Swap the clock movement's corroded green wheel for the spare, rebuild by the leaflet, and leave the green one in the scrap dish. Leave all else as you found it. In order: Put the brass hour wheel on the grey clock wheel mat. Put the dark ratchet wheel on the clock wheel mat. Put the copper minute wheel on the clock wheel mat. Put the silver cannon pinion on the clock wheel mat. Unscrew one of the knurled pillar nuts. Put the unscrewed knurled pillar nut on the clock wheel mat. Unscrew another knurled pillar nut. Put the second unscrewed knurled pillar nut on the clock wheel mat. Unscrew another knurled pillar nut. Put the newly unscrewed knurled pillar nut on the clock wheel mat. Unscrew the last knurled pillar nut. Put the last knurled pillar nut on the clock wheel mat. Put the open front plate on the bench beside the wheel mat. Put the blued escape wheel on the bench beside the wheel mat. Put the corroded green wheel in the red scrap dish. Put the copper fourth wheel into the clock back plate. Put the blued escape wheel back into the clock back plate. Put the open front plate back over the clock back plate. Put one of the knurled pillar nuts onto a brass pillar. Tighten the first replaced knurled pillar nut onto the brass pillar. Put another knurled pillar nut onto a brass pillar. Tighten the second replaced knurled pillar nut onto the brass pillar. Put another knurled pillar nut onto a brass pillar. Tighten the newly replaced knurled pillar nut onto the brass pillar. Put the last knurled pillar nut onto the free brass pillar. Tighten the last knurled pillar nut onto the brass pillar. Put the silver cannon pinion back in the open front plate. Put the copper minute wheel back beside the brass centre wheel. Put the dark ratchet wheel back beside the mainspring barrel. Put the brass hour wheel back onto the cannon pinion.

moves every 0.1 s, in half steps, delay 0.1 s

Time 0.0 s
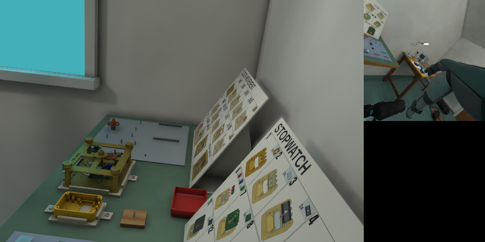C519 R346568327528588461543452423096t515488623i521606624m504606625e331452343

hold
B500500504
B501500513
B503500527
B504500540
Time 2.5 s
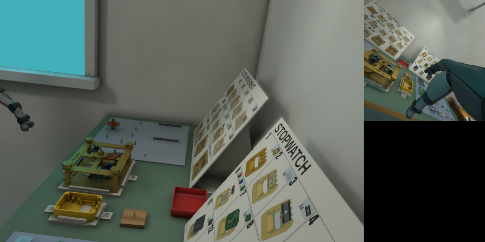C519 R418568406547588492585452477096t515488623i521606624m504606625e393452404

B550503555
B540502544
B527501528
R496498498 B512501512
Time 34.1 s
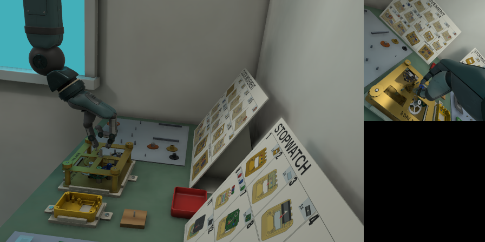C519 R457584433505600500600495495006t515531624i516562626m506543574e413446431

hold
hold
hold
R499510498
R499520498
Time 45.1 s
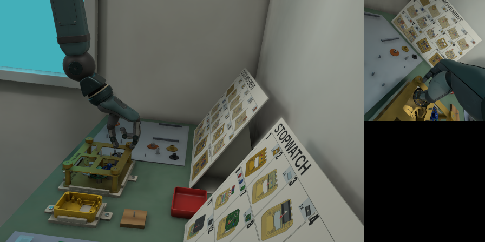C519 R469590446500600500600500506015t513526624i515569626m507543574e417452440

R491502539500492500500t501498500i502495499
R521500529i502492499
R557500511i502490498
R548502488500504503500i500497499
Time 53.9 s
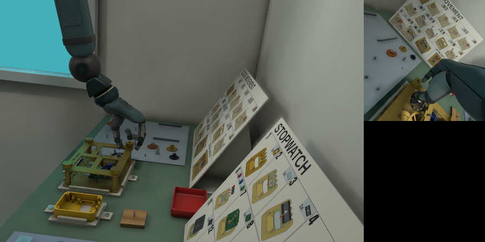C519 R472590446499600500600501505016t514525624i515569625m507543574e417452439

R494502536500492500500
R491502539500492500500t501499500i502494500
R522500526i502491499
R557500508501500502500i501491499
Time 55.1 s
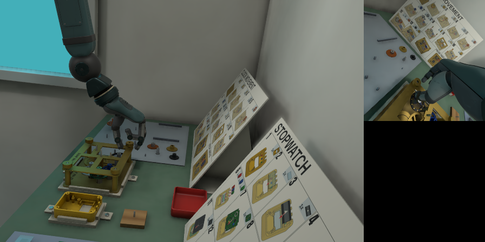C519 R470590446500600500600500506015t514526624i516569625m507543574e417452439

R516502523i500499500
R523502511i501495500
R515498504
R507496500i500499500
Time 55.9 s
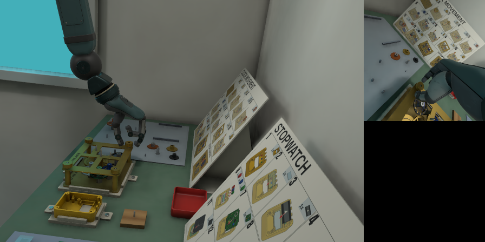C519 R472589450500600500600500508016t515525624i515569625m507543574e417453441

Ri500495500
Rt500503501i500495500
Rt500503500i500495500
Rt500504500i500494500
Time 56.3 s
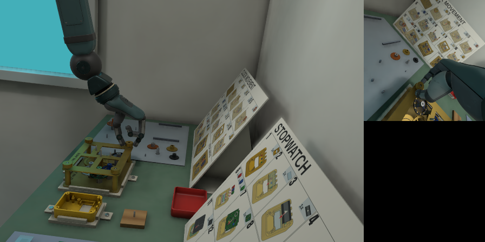C519 R472589450500600500600500508010t515529624i515564626m507543574e417453441

Rt500502499i500496499
Rt500506498i501493497m500500498
Rt501511497i502489496m500500497
Rt501512497i502488496
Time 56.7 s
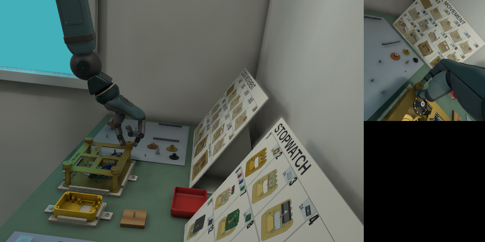C519 R472589450500600500600500508008t515529624i515562626m507543574e417453441

Rm500500497
Ri502488496m500500497
Rt502512497m500500497
Rm500500497
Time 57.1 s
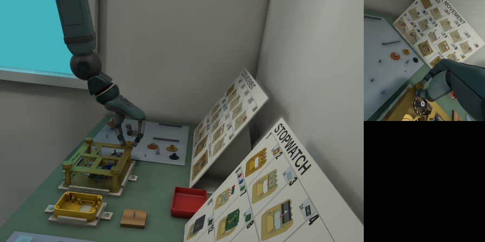C519 R472589450500600500600500508007t515531624i515561625m507544569e417453441

Ri502487496m500500497
Rm500500497
Rm500500497
R498498501
R498484501t502510497i502489497m500501498
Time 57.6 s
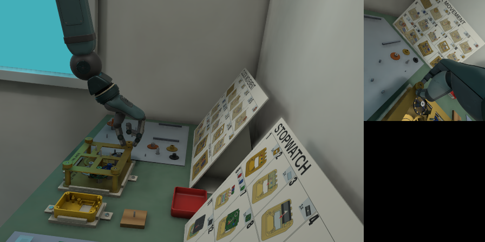C519 R472589450500600500600500508007t515531624i515561625m507544566e417453441

R500468503t502509498i502490497m500501498
R501458514500496500500t501508498
R499458530500492500500i501491497
R500470559500488500500
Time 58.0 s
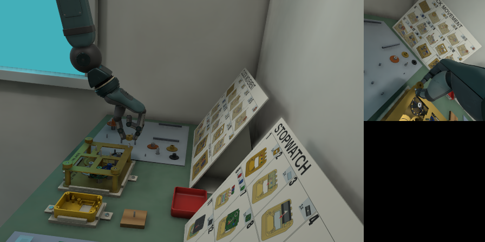C519 R472583451500600500600500509007t516531624i516561625m507545563e414448442

R502488582500484500500t501508498i501492498
R500518586500482500500
R501548576500484500500t500507498
R501572546
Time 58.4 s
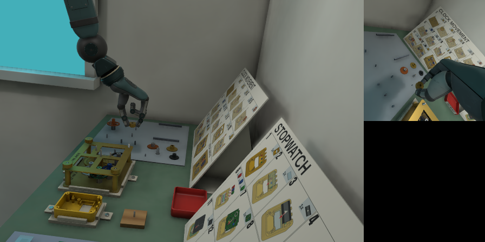C519 R472581466500600500598500520008t516531624i516561626m507545563e412447450

R500582520
R497572507
R500554503
R498536501
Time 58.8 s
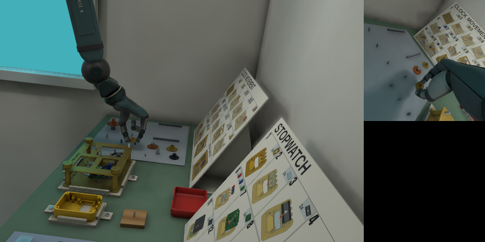C519 R472597472499600500597501524008t515530624i516561626m507545563e418461455

R500522500t501506498i501494498
R500510500t500502500i500498500
Rt500499500i500501500
Rt500497500i500503500
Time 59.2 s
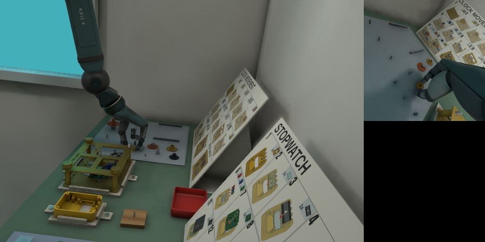C519 R472603472500600500597500524008t515530624i516561626m507545563e420466455

Rt500495500i500505500
Rt500494500i499508500m500499505
Rt500497500m500499504
Rm499500506
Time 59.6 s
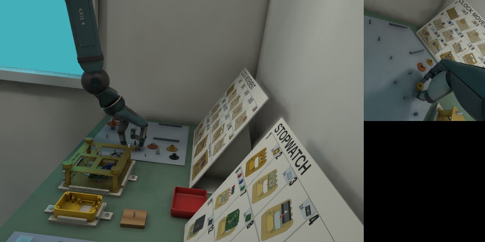C519 R472603472500600500597500524015t515525624i516566626m507544564e420466455

Ri500501500m499500506
Ri500499500m500500503
Rm500500502
Rm500500502
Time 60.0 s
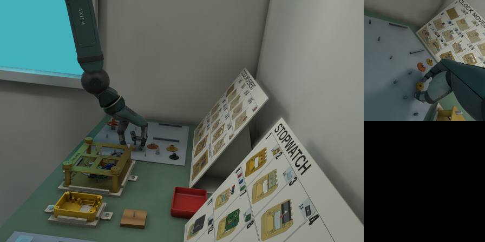C519 R472603472500600500597500524018t515524624i515570626m506544571e420466455

hold
R500498500m500500502
R500488500m500500502
R499474498
R498450494
R499430486500502500500
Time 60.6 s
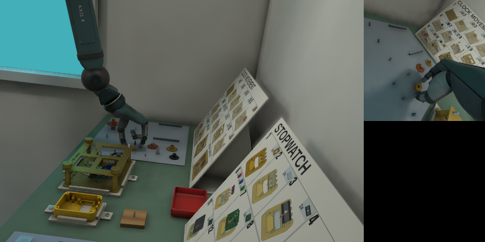C519 R472600472500600500597500524018t515524624i515570626m506543574e419464455

R497426458500508500500
R497434428500514500500
R497454406500520500500
R496474395500522503500
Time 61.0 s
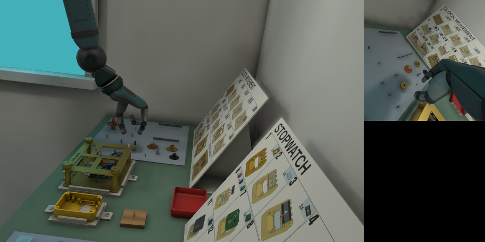C519 R472585463501600500598499518018t515524624i515569626m506543574e414450449

R495488390498522501500
R494494386500524500500
R493500384500524500500
R494500386500524500500
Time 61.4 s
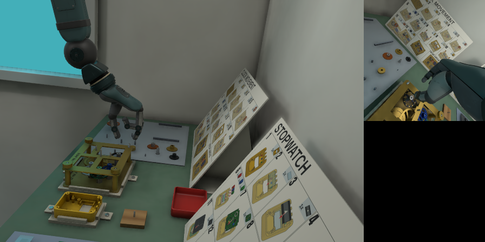C519 R471581441500600500600500501018t515524624i515569626m506543574e413445436

R494502393500522500500
R494504403498520501500
R497510431498514501500
R498516460
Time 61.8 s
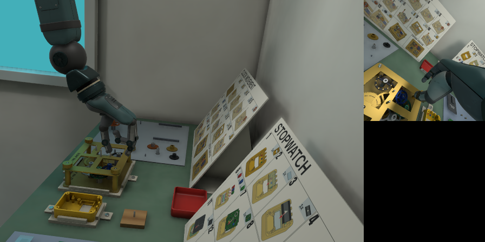C519 R470582421500600500599500486018t515524624i515569626m506543574e412446424

R499514481499504498500
R500504493
R498500497500500500500
hold
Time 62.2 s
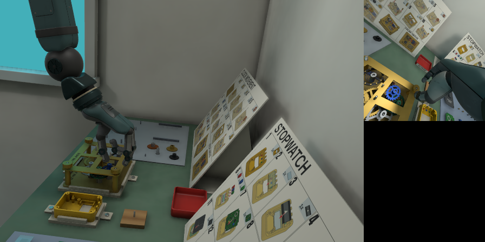C519 R469584413500600500598500480018t515524624i515569626m506543574e413448420

R500500500
hold
hold
R500512500
R500524500
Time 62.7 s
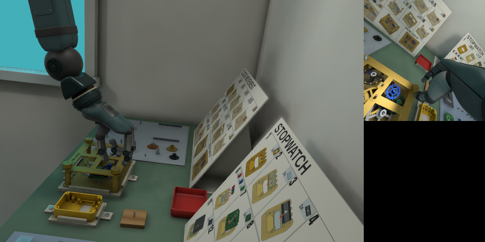C519 R469584413500600500598500480018t515524624i515569626m506543574e413448420

R501526502
R498522501
R486512505
R477504509500498500500
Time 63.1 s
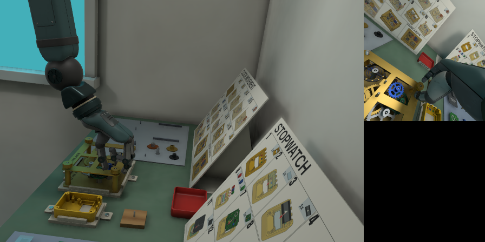C519 R469590413500600500598500480018t515524624i515569626m506543574e415452420

R478500521500496500500
R489500530500494500500
R526502516i501492499
R559502492i501491498
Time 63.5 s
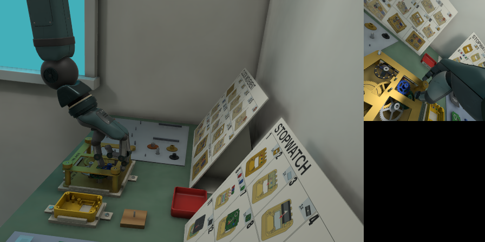C519 R467590417500600500599500483019t515524624i515573626m506543574e415452422

R541500475500504500500i500497499
R507500468500506500500i500501500
R499496461500508500500t498504500
R500498463500508500500t495506499
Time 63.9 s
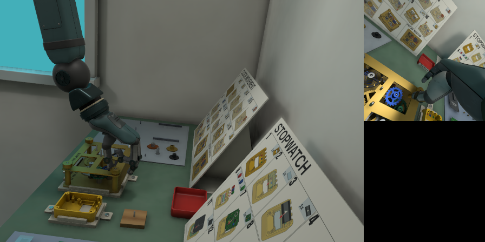C519 R473590412500600500598500480023t519518625i515569625m506543574e416454420

R473500483t495510499
R441500508t497510498
R457498526499496498500t500503500
R492498533500492500500t501499500
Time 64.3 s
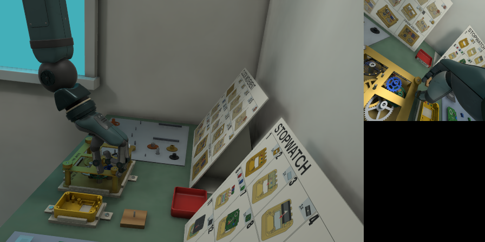C519 R465590411500600500598500478015t514527624i515570625m506543574e415452418

R502502538501492502500
R502502540500492500500t501498500i502494499
R528500522i502491499
R559500492i501491499
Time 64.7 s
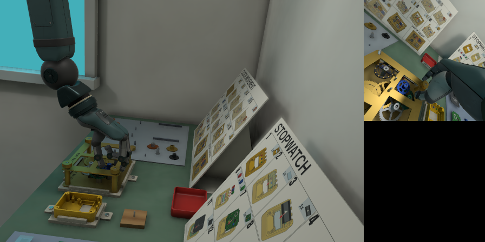C519 R466590417500600500599500483018t515525624i515572626m506543574e415452422

R543500474501504502500i500498500
R507500468501508502500i500501500
R499498464499508498500
R500498463499506498500t493506499
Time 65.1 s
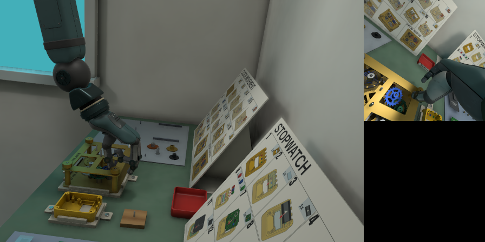C519 R473590413499600500598501480022t521519625i516568625m506543574e416454420

R472500481t493509499i499501500
R441500508t496510499
R457498526500498500500t500503500
R493498535500494500500t502499500
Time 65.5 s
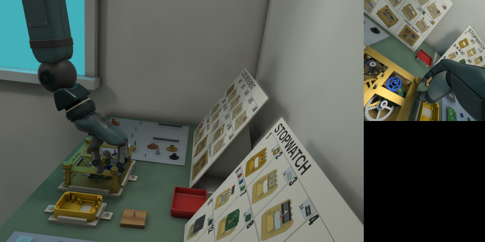C519 R465590411500600500598500478015t513526624i515570625m506543574e415452418

R505502538500492500500i501498500
R501502539500492500500i502493499
R527500520i502491499
R559500492i501491499
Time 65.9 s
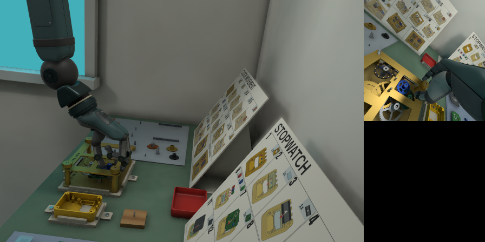C519 R466590417501600500598499483019t515525624i515575626m506543574e415452422

R544500476501502502500i500497500
R507500468501506502500i500501500
R498498462499508498500
R499500461499506498500t493505499
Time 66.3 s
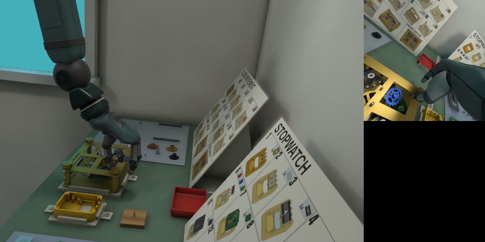C519 R473590412499600500598501480022t520519625i516568625m506543574e416454420

R473500483499504498500t493509499
R443500509t496509499
R457498526500496500500t500502500
R492500533500494500500t502499500
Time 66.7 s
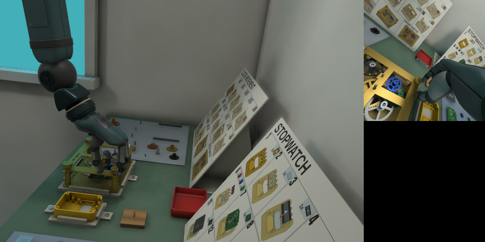C519 R465590411500600500598500478015t513526624i515570625m506543574e415452418

R502502538501492502500i500498500
R501502539501492502500i501494500
R528500522i501491499
R558500495i501491499
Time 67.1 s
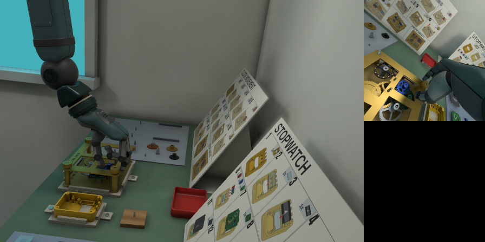C519 R466590417500600500598500483019t515525624i514575626m506543574e415452422

R543500474500502500500i500497500
R508500467500506500500i500501500
R498498462500508500500
R498500462500508500500t493506499
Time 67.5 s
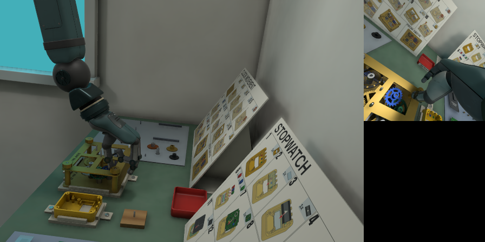C519 R473590413499600500598501480022t521519625i515568625m506543574e416454420

R473500483t493509499
R444498508499500498500t496509499
R457498526499496498500t500502500
R492500533500494500500t502499500
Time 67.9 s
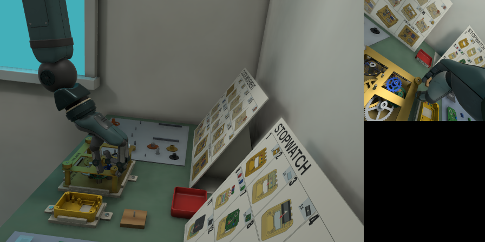C519 R467590410500600500597500478016t513526624i515569625m506543574e415452418

R502502538501492502500
R501502539500492503500
R527500520500494500500i502491499
R557500493i501490499
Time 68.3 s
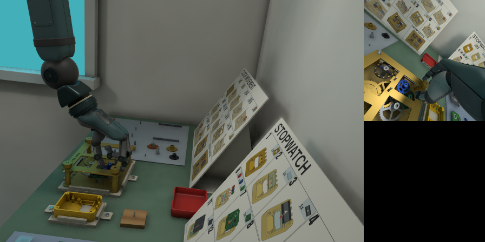C519 R466590417500600500599500483018t515525624i515573626m506543574e415452422

R544500476500504500500i500497500
R508500467501506502500i500501500
R498498462500508500500
R499500464499508498500t494506499
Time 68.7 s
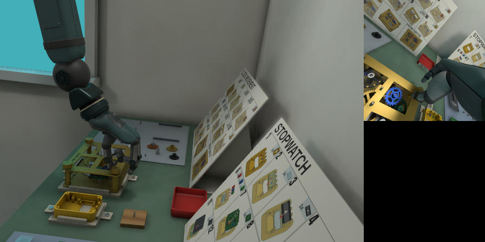C519 R473590412499600500598501480022t520519625i516568625m506543574e416454420

R473500483t494509499
R444500508t496509499
R457498526500496500500t500502500
R492500533500494500500t501499500
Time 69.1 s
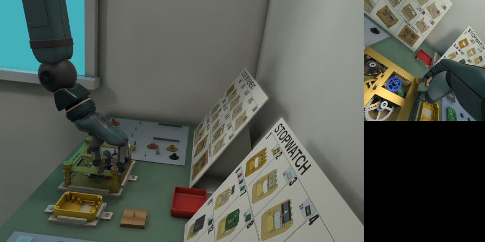C519 R465590411500600500598500478015t513527624i515570625m506543574e415452418

R502502538500492500500i500497500
R501502539501492502500i501494500
R527500520t501499500i501491499
R559500492i501490499
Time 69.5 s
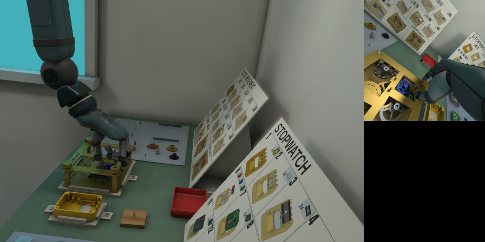C519 R466590417500600500599500483018t514525624i515573626m506543574e415452422

R544500476500502500500i500497500
R507500468500506500500i500501500
R498498462499508498500
R506500461499506498500t494506500i500502500
